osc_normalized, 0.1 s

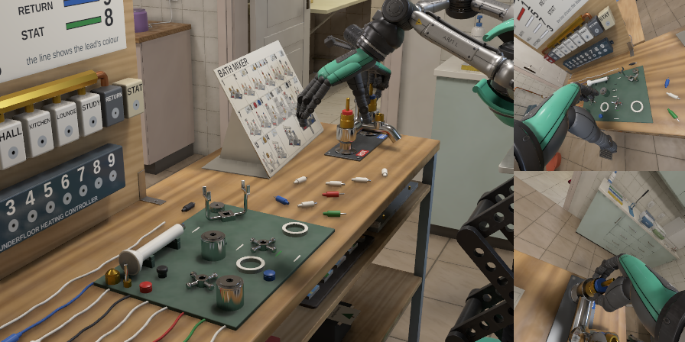R 510 -220 112, 1 -1 -100, -17 -99 1, 24, tips 7 28 123, 26 64 124, 6 71 125, -9 40 58, -21 40 53. L 314 494 273, 1 0 -100, -88 -47 -1, 96, tips 15 12 123, 21 -106 124, 4 -106 125, -13 -107 122, -28 -104 102. Base. Camera -166 1637 648, 46 -81 -36, -87 -49 0

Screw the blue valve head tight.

[0.000, 0.000, 0.000, 0.000, 0.000, 0.000, 0.81, -0.014, -0.042, 0.019, 0.009, 0.019, 0.005, 0.003, 0.033, 0.018, 0.000, 0.000, 0.000, 0.000, 0.000, 0.000, 0.000, 0.000, 0.000, 0.000, 0.000, 0.000, -1.00, 0.000, 0.000, 0.000, 0.000, 0.000, 0.000, 0.000, 0.000, 0.000, 0.000, 0.000, 0.000, 0.000, 0.000, 0.000, -0.002, 0.000, 0.000]
